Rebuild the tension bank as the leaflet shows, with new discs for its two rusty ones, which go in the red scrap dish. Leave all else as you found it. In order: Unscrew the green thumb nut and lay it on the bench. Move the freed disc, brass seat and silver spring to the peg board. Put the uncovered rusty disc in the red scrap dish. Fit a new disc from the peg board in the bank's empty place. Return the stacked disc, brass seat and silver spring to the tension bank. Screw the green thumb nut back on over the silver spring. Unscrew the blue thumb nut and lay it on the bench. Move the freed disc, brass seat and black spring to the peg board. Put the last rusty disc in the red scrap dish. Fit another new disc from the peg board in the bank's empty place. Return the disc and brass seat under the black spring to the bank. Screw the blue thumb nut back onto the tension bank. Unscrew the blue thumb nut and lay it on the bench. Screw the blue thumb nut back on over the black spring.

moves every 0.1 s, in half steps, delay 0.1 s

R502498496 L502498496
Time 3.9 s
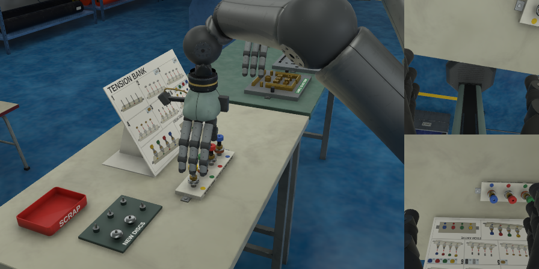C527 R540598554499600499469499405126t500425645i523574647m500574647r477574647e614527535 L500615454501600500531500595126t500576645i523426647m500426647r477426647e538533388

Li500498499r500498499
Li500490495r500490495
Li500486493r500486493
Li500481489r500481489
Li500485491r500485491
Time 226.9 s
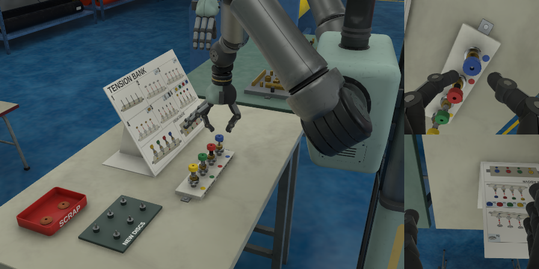C527 R504598623499600499469499405126t500425645i523574647m500574647r477574647e577527604 L512649546497600500600503498031t500528645i523401633m500479646r477398630e516533481

L501532498m500500501e476530512
L503518497500500500500t500496501m500503501r500499499
L503504497500502500500t500495500
Lt500495500m500505500
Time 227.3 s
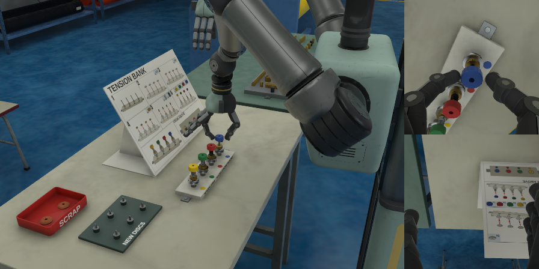C527 R504599623500600499469499405126t500425645i523574647m500574647r477574647e577527604 L512653546497600500600503498028t500525645i523400632m500480647r477398629e513536482

Lt500494500m500500499
Lt500495500m500500499
Lt500499500m500503499
Lt500497499i500499499m500509498r500502502
Lt500497498i500502502m500510497r500505504
Lt500496498i500504503r500506505
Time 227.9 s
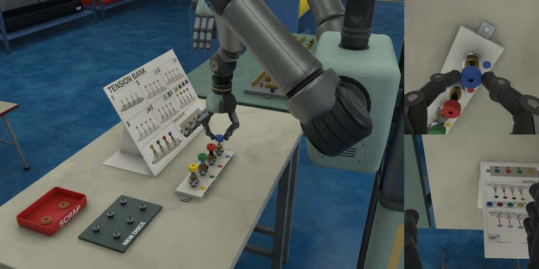C527 R504599623500600499469499405126t500425645i523574647m500574647r477574647e577527604 L512653546497600500600503498023t500521645i523401632m500480647r477399631e513536482

Li500504503m500509498r500506505
Li500503502m500508498r500506505
Li500505503r500507505
Li500505504r500507504
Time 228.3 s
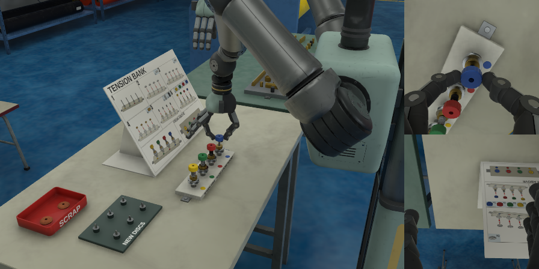C527 R504599623500600499469499405126t500425645i523574647m500574647r477574647e577527604 L512653546497600500600503498022t500521645i523406636m500481647r477407637e513536482

L502498496500494500500i500506504r500505503
L502498496500454500500i500504502r500504502
L502498496500412500500i500500499
L501498498500394500500i500501500
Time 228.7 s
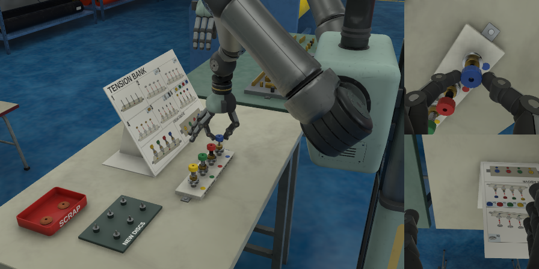C527 R504599623499600499469499405126t500425645i523574647m500574647r477574647e577527604 L512653546497600499595503531021t500520644i523412640m500482647r477413640e511539482

L503500499500390500500
L503498499500388500500
L503498499500390500500
L501500498499390502500e478528500
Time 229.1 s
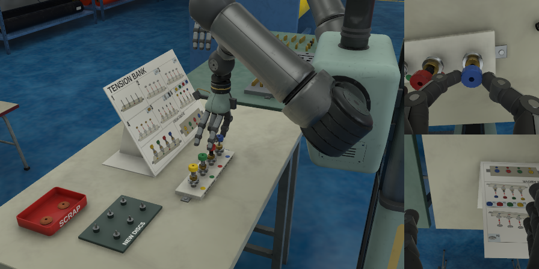C527 R504599623499600499469499405126t500425645i523574647m500574647r477574647e577527604 L512653546499600497549503587021t500520644i523412640m500482647r477414640e506544481

L502498496499390502500
L503498497502388501500
L501500498502390501500
L502498496500392500500
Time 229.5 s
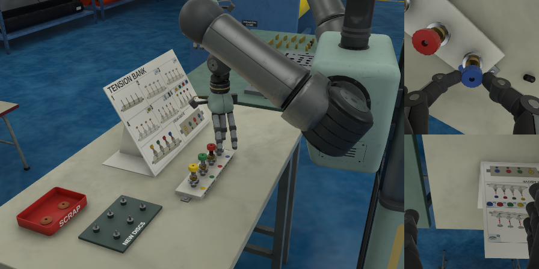C527 R504599623499600499469499405126t500425645i523574647m500574647r477574647e578527604 L512653546501600497458503591021t500521644i523412640m500482647r477414640e499552480

L502498496500388500500e482530497
L503500499500390500500
L503498499500388500500e491512496
L502498496500390500500e494504493
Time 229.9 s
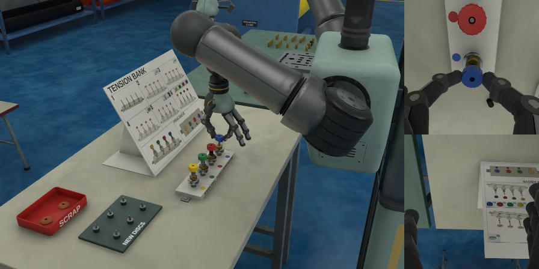C527 R504599623499600499469499405126t500425645i523574647m500574647r477574647e578527604 L512653546503600499408503539021t500521644i523412640m500482647r477414640e496557478

L502498496500390500500e494504493
L502498496500390500500e494506493
L502498496500390500500e493508495
L502498496500388500500e495504496
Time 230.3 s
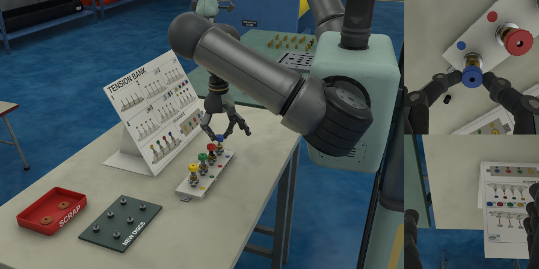C527 R504599623500600499469499405126t500425645i523574647m500574647r477574647e577527604 L512653546503600501415503448021t500521645i523412640m500482647r477414640e494558476

L503498497502390501500e497502497
L503498497502390501500e501498498
L502498496500390500500
L503498497500388500500e503498503
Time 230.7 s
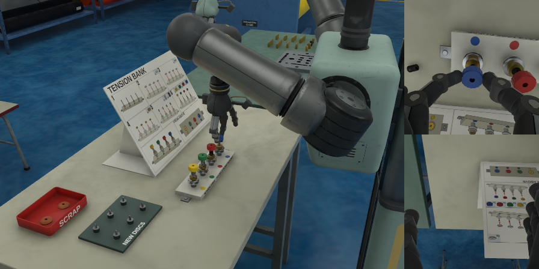C527 R504599623500600499469499405126t500425645i523574647m500574647r477574647e578527604 L512653546501600503481503402021t500521644i523412640m500482647r477414640e493559476

L503498497500392500500t500497499i500501501m500505498e503498503
L503498497500418500500t500499500i500501500m500502500
L503498497500452500500t500501500i500500499m500501500
L502498496502518501500i500499499m500499500
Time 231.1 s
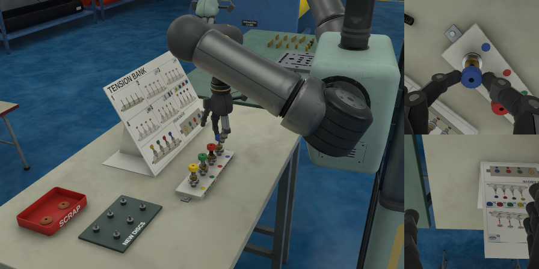C527 R504599623500600499469499405126t500425645i523574647m500574647r477574647e577527604 L512653546499600502542503409022t500521645i523414640m500481647r477414640e493560476

L502500496500580500500t500501500i500499500e506480496
L501500498500610500500t500502500
L501498498500614500500t500504500m500498500e514472502
L501498498500612500500t500504500m500496499
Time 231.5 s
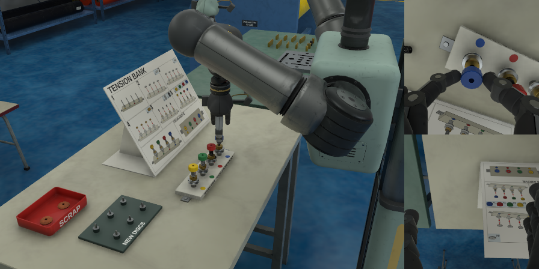C527 R504598623499600499469499405126t500425645i523574647m500574647r477574647e578527604 L512653546501600503472503404026t500523645i523412640m500479647r477414640e496555476

L501498498500612500500i500498499r500498499
L501498498500614500500t500501500i500492495m500497500r500491495e522472509
L501498498500612500500i500489492r500488492
L502498496500612500500i500490492r500489492
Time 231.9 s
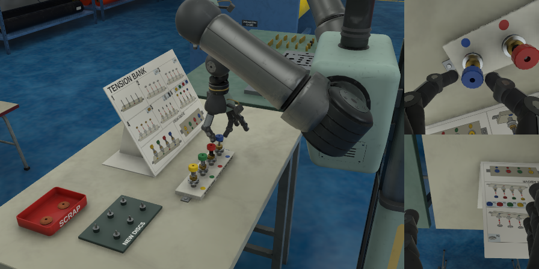C527 R504599623500600499469499405126t500425645i523574647m500574647r477574647e577527604 L512653546503600501409503459032t500526645i523406636m500476647r477406636e500548477

L501498498500612500500i500493494r500493494e531472515
L501498498500612500500i500495496r500495496
L501498498500610500500
L501498498500610500500e536472517
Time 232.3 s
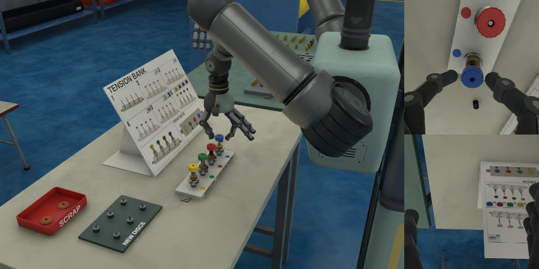C527 R504599623500600499469499405126t500425645i523574647m500574647r477574647e577527604 L512653546503600498409503541032t500526645i523398629m500475647r477397629e507542480

L501498498500614500500
L502498496500614500500e522486514
L502500496500612500500e506500507
L502500496500612500500e504500506
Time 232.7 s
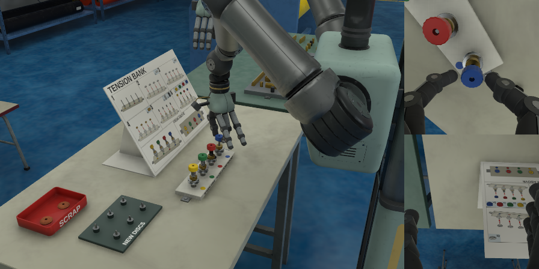C527 R504598623499600499469499405126t500425645i523574647m500574647r477574647e577527604 L512653546501600497472503596032t500526645i523397629m500475647r477397629e512538483

L502498496500612500500e505500504
L503498499500614500500e501500503
L503498499500612500500e502500501
L502498496500612500500e502498501
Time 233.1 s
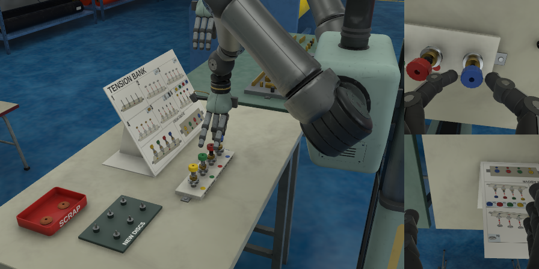C527 R504599623499600499469499405126t500425645i523574647m500574647r477574647e577527604 L512653546498600497554503584032t500526645i523397629m500475647r477397629e513538483

L502498496500612500500e495502496
L501498498500612500500e499498497
L502500496500612500500t500499500m500502500e499498497
L502498496500612500500t500495500m500505500
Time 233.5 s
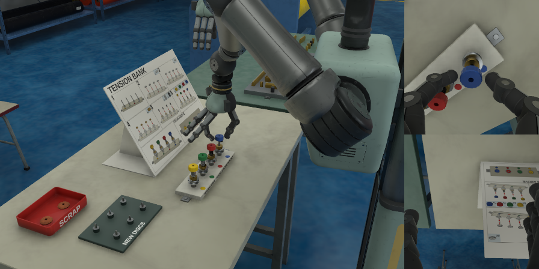C527 R504598623500600499469499405126t500425645i523574647m500574647r477574647e577527604 L512653546497600500599503513032t500526645i523397629m500476647r477397629e513537482

L502498496500602500500m500505500
L501498498500564500500t500496500m500505500
Lt500496500m500505500
Lt500495500m500501500
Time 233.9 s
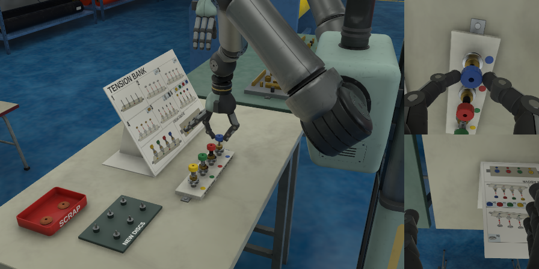C527 R504598623499600499469499405126t500425645i523574647m500574647r477574647e577527604 L512653546497600501593503464023t500521645i523397629m500480647r477398629e516534482

Lt500499500m500504499
L502498496500492500500t500497498i500505504m500508497r500503502
L501498498502450501500i500506505r500505504
L503498499502406501500t500495498i500506505m500509497r500506505
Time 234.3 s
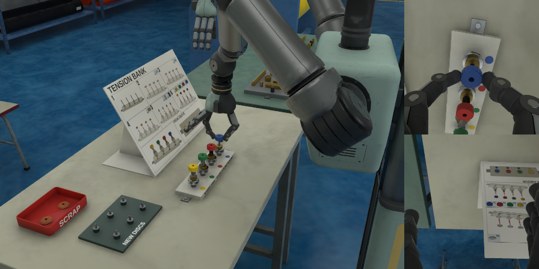C527 R504599623499600499469499405126t500425645i523574647m500574647r477574647e577527604 L512653546497600501598503481022t500521645i523401632m500481647r477401632e514535482

L503498497500388500500t500495499i500506505m500508498r500506505
L503498499500382500500i500506505r500506505
L503498499500380500500i500507505r500505504
L502498496500382500500i500503502r500502501
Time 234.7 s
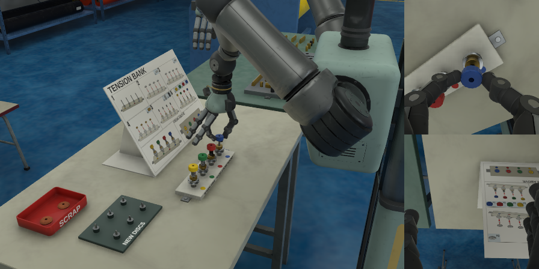C527 R504599623500600499469499405126t500425645i523574647m500574647r477574647e577527604 L512653546497600498584503554021t500520645i523407637m500481647r477406637e509540482

L502498496502384501500
L501498498502382501500i500501501r500499499
L501498498500382500500
L502498496500380500500e478532500
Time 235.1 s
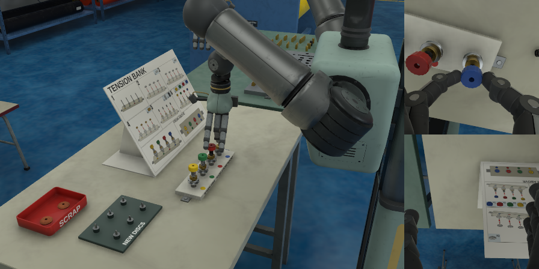C527 R504599623499600499469499405126t500425645i523574647m500574647r477574647e578527604 L512653546500600497499503600021t500521645i523410639m500481647r477411640e501550480

L503498497500382500500i500498498
L503498499500382500500
L502498496500384500500
L502498496500384500500i500503501
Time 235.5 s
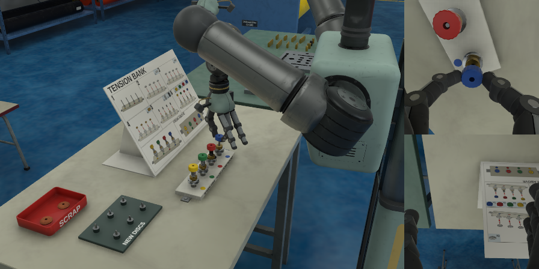C527 R504599623499600499469499405126t500425645i523574647m500574647r477574647e578527604 L512653546502600498429503570021t500521645i523409638m500482647r477411640e497555479

L502498496500384500500e492514494
L502498496500384500500i500504503e496502494
L503498497500388500500
L502498496500388500500e493508495
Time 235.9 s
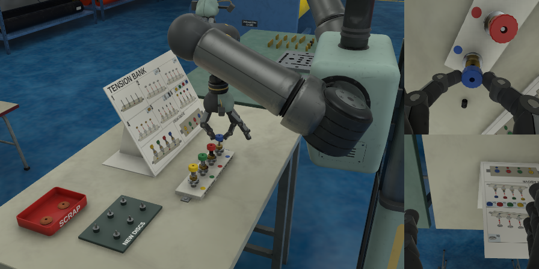C527 R504598623499600499469499405126t500425645i523574647m500574647r477574647e578527604 L512653546503600500402503479021t500521645i523412640m500482647r477411640e493560477

L502498496500390500500e497502497
L503498497500386500500e499502497
L503498497500386500500e499502497
L503498497502388501500e500500500
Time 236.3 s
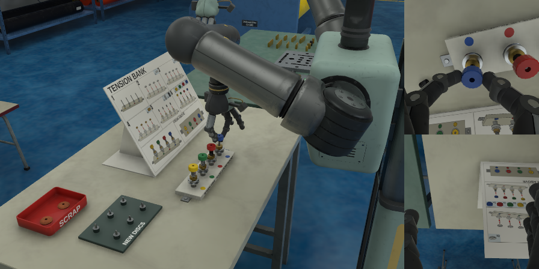C527 R504599623500600499469499405126t500425645i523574647m500574647r477574647e578527604 L512653546502600502443503418021t500521645i523413641m500482647r477411640e493560476

L503498497502388501500e500498500
L503498497500388500500e501500503
L503498497500402500500t500497499m500504499r500498499e505494504
L503498497500428500500t500501500m500501500r500499500
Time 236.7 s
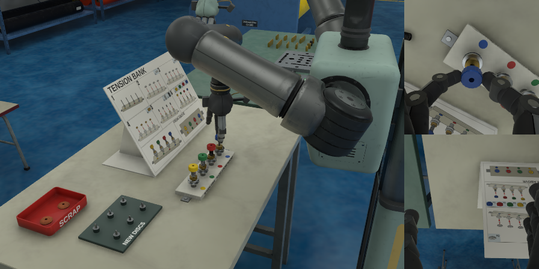C527 R504599623500600499469499405126t500425645i523574647m500574647r477574647e578527604 L512653546499600503530503405021t500521645i523413641m500481647r477411640e493559476

L503498497500484500500m500499500
L501498498500554500500t500501500e505486498
L501498498500598500500t500501500m500500499
L501498498500612500500t500502500m500499500e513472499
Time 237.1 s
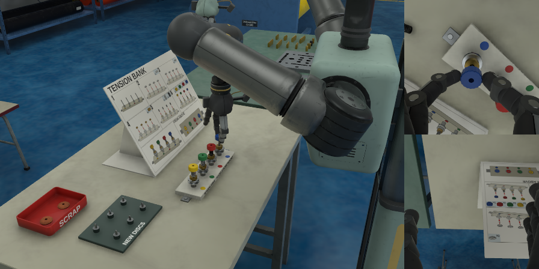C527 R504599623500600499469499405126t500425645i523574647m500574647r477574647e577527604 L512653546500600503504503400024t500522645i523413641m500480647r477411640e495557476

L502500496500612500500t500506500i500499499m500495500
L499500497500612500500i500492495m500495500r500493495
L501498498500612500500t500503500i500488492r500494496e519474506
L501498498500612500500i500489492r500490492
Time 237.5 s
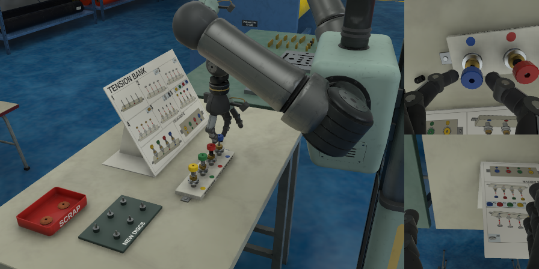C527 R504599623500600499469499405126t500425645i523574647m500574647r477574647e577527604 L512653546502600502435503424033t500527645i523408638m500476647r477409638e497552476

L501498498500614500500t500499500r500492493e526470511
L501498498500612500500i500496497
L501498498500612500500i500497497m500501500r500495496
L501498498500612500500i500497497e532472516
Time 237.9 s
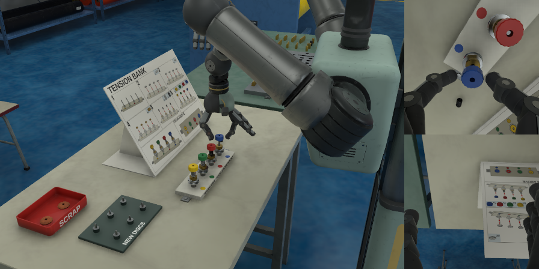C527 R504598623499600499469499405126t500425645i523574647m500574647r477574647e577527604 L512653546503600499401503511033t500526645i523400632m500475647r477399631e504544479

L501498498500612500500i500496497
L502498496500610500500i500497497
L502498496500612500500
L502498496500614500500e521488513
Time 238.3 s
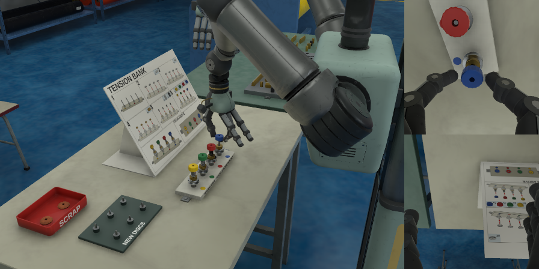C527 R504599623500600499469499405126t500425645i523574647m500574647r477574647e577527604 L512653546502600497435503576032t500526645i523398630m500476647r477398629e510540481

L503500497500612500500e506500507
L503498499500610500500e497506503
L501498498500612500500e497506503
L501498498500612500500e506498502
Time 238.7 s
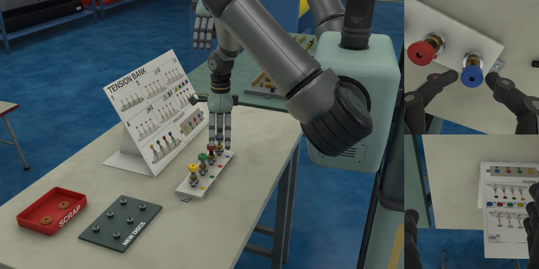C527 R504599623500600499469499405126t500425645i523574647m500574647r477574647e577527604 L512653546499600497525503597032t500526645i523398629m500476647r477398629e512538483

L502500496500612500500e504498502
L502498496500614500500e500498500
L502498496500614500500e499498497
L502498496500610500500e497500497
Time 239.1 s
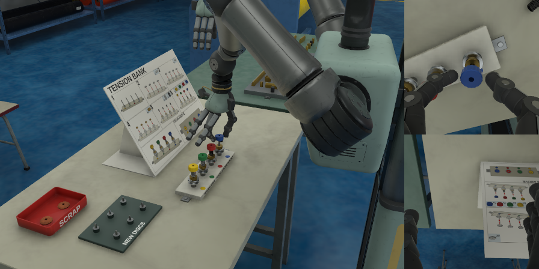C527 R504598623499600499469499405126t500425645i523574647m500574647r477574647e577527604 L512653546497600499589503545032t500526645i523398629m500476647r477398629e513537482

L501498498500612500500t500496500m500505500e502496496
L501498498500610500500t500494500m500506500
L502498496500586500500m500506500
L503498497500542500500t500494500m500506500
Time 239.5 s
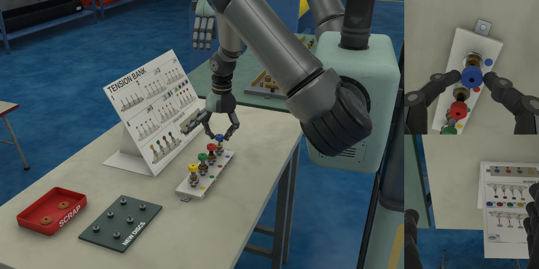C527 R504599623500600499469499405126t500425645i523574647m500574647r477574647e577527604 L512653546497600501595503469024t500522645i523398629m500480647r477398629e515534482

Lt500498499m500504498
Lt500496498i500504503m500509496r500502502
Li500506505r500505504
L501498498500474500500t500496499i500506505r500506505
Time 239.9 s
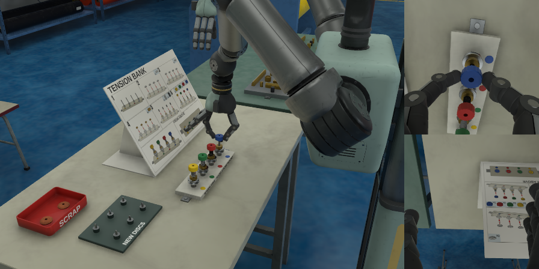C527 R504599623500600499469499405126t500425645i523574647m500574647r477574647e577527604 L512653546497600501593503465021t500521645i523401632m500481647r477400631e516534482

L503498499500426500500i500506504m500508498r500505504
L503498497502392501500i500506505r500506504
L501498498502384501500i500506504r500505504
L501498498500380500500i500505504r500505503
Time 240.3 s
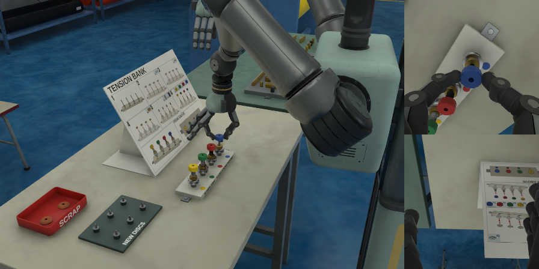C527 R504599623499600499469499405126t500425645i523574647m500574647r477574647e577527604 L512653546497600500597503522022t500520645i523407637m500481647r477406636e512537482

L501498498500382500500i500505503r500504502
L503498499500380500500i500504502r500501501
L503498497500380500500r500503502e477530499
L502498496500382500500
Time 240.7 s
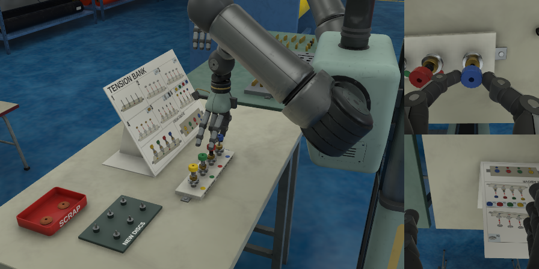C527 R504599623500600499469499405126t500425645i523574647m500574647r477574647e577527604 L512653546499600497533503594022t500521645i523414640m500481647r477410639e504546481

L503498497499382502500r500500499
L503498499499384502500r500500499
L501498498502384501500t500495498r500501500
L502498496502384501500
